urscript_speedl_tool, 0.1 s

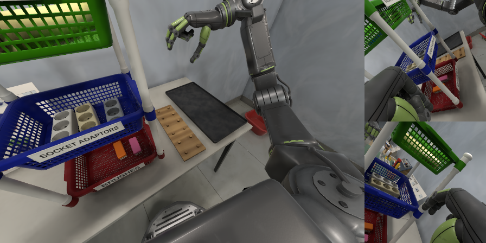R 0 141 428, -52 85 -10, -83 -53 -17, 72, tips 15 3 125, 24 90 125, 7 90 125, -10 40 66, -22 38 59. L -458 189 -74, 19 95 24, -58 30 -75, 0, tips 21 -44 80, 17 -48 124, 6 -44 74, -10 -40 66, -22 -39 59. Base. Head -22 48. Camera 531, 0 74 67, 100 0 0

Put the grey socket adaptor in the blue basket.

speedl(in_tool([-0.006, -0.001, -0.001, 0.00, 0.00, 0.00]), a=5) # right
rq_move(64) # right
set_thumb([0.000, 0.000, 0.000]) # right
set_index([0.000, 0.000, 0.000]) # right
set_middle([0.000, 0.000, 0.000]) # right
set_ring([0.000, 0.000, 0.000]) # right
set_little([0.000, 0.000, 0.000]) # right
speedl(in_tool([0.000, 0.000, 0.000, 0.00, 0.00, 0.00]), a=5) # left
rq_move(255) # left
set_thumb([0.000, 0.000, 0.000]) # left
set_index([0.000, 0.000, 0.000]) # left
set_middle([0.000, 0.000, 0.000]) # left
set_ring([0.000, 0.000, 0.000]) # left
set_little([0.000, 0.000, 0.000]) # left
set_base([0.000, 0.000, 0.00])
set_head([0.00, 0.00])
